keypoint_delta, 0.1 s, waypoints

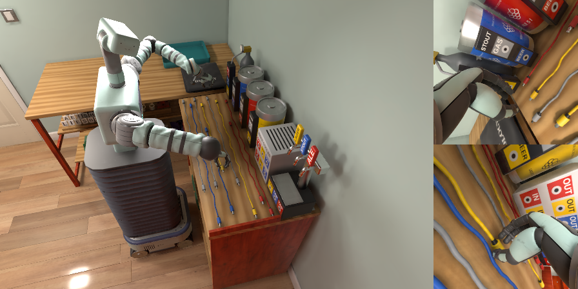R 21 1096 889, 13 95 -29, 97 -6 24, 20, tips 13 23 105, 20 55 105, 5 55 105. L -68 941 1402, -7 95 31, -98 0 -21, 20, tips 13 -23 104, 20 -55 105, 5 -56 105. Base. Camera 1114, -1 72 69, 100 1 0

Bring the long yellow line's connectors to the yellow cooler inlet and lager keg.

R502503501506499502497499500t501500500i500500500m500499499 L500499501496501499505500500t500500500i500500500m500500499 B501501500
